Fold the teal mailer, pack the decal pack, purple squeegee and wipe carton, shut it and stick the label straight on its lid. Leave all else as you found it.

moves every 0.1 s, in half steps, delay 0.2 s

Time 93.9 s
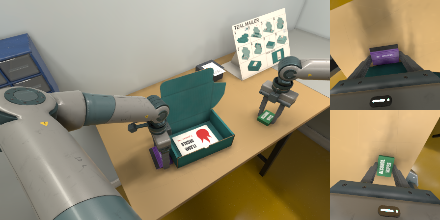C545 R608670402500600500566500425054e684589365 L488671357500600500464500593101e433558306

R464448485500482500500 L495422487
R442464479500470500500 L498428488
R427476473500462498500 L507442494
R416478469500458498500 L521454502
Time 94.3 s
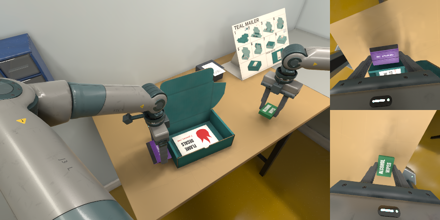C545 R606659401500600500569500428054e683586366 L487658355500600500464500593101e432551303

R413480467500456500500 L544470515500498500500
R413480467500456500500 L567482525
R415480467500456500500e425492534 L587490535500496500500e563494564
R420482470500458500500e427490532 L598492538e577496572
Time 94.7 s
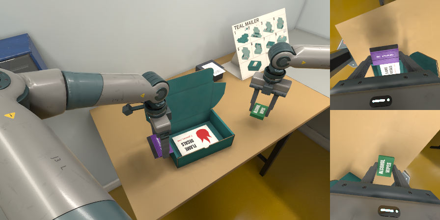C545 R591655396500600500585500447054e673585372 L490649356500600500463500593101e433546303

R442486478500472502500 L605492543500496500500e583498572
R471492488500486502500 L600492540e582502567
L571494526
L535496511
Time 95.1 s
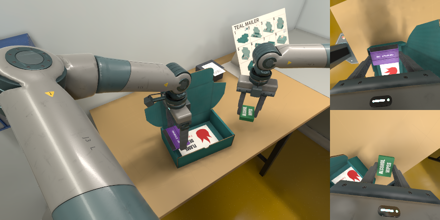C545 R577652391500600500595500470054e661584377 L506648363500600500462500592101e446545314

hold
hold
L497500497502500498500
hold
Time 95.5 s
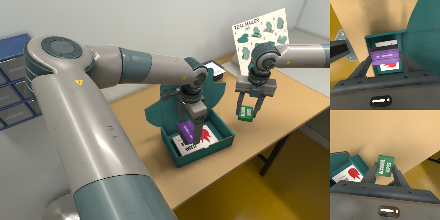C545 R577652391500600500596500472054e661584377 L516647366499600499461500592101e453545320

hold
L495510507
L493526514
L493548514
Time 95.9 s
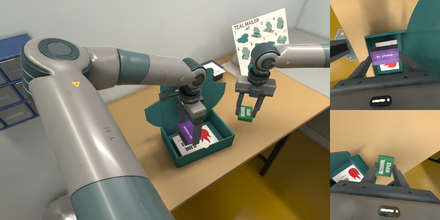C545 R576652391500600500596500471054e661584377 L516647366500600500461500592101e453545320

L495562507
L498576500
L499580496
L499570496
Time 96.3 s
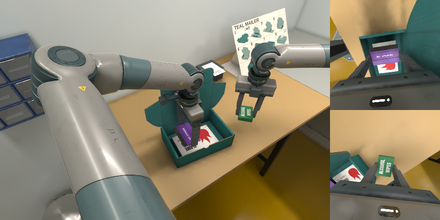C545 R577652391500600500596500471054e661584377 L515656369500600500461500592101e454553323

L500550498
L498526498
L499510496500500500511
hold
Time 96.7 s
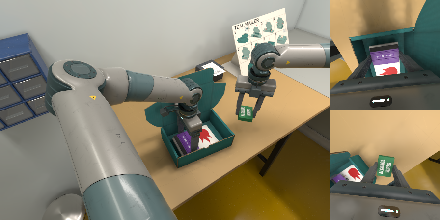C545 R577652391500600500596500471054e661584377 L514668369500600500461500592101e454559324

hold
hold
L500452498e501466494
R495498495500498500500 L500408498
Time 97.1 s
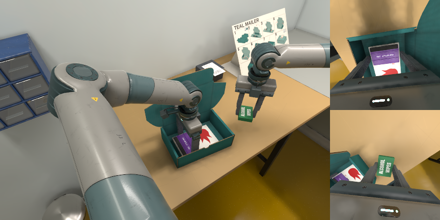C545 R577652391500600500596500471054e661584377 L514669369500600500461500592112e454560324

R470494484500484500500 L503382493
R443488471500470500500 L505392483
R421486466500460500500 L502420473
R412486463500456498500 L494448462500500500500
